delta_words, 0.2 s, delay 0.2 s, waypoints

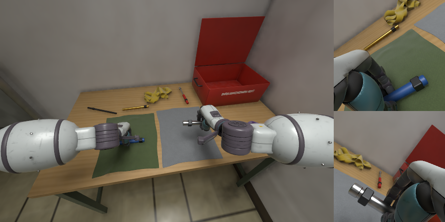R 171 488 408, -3 92 39, -7 -39 92, 16, tips 22 40 153, 29 76 154, 6 76 154. L -207 600 371, 0 100 0, 16 0 -99, 14, tips 22 -42 152, 29 -76 154, 6 -77 154. Base. Head -12 45. Camera 1420, 0 71 71, 100 0 0

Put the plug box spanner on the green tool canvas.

R right 1 close 15t503528490i500481494m500490496 L down 1 tipaway 0 open 9t499508501i500494501m500495500 B500500500
